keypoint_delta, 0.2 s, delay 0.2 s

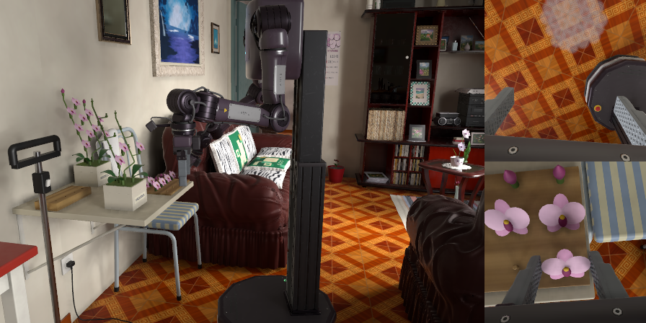R -292 502 1836, -49 87 11, 21 0 98, 51. L -161 290 1046, 0 100 0, -6 0 100, 110. Base. Camera 542, 0 23 97, 100 0 0

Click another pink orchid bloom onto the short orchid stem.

R499500500503500506500500495 L500500500500500500500500500
